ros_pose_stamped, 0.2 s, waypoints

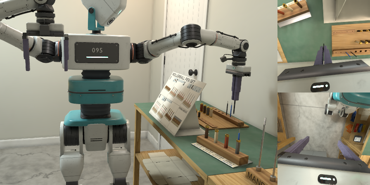R 350 -200 351, 0 0 -100, 0 100 0, 128. L 226 685 191, 0 1 -100, -99 -15 0, 5. Base. Camera 1437 -66 486, -96 20 -21, 20 98 3
right_pose: {position: {x: 0.3498, y: -0.1999, z: 0.3507}, orientation: {x: 0.000, y: -1.000, z: 0.001, w: 0.000}}
right_gripper: {position: 0.1280}
left_pose: {position: {x: 0.2264, y: 0.6847, z: 0.1906}, orientation: {x: -0.758, y: 0.652, z: 0.003, w: 0.004}}
left_gripper: {position: 0.0046}
base: {forward: 0.0000, left: 0.0000, turn_left: 0.000}

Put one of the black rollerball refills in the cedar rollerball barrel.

right_pose: {position: {x: 0.3497, y: -0.2000, z: 0.3506}, orientation: {x: 0.000, y: -1.000, z: 0.000, w: 0.000}}
left_pose: {position: {x: 0.2708, y: 0.6538, z: 0.1970}, orientation: {x: -0.765, y: 0.644, z: 0.000, w: -0.001}}
left_gripper: {position: 0.0000}
base: {forward: 0.0002, left: 0.0000, turn_left: 0.000}
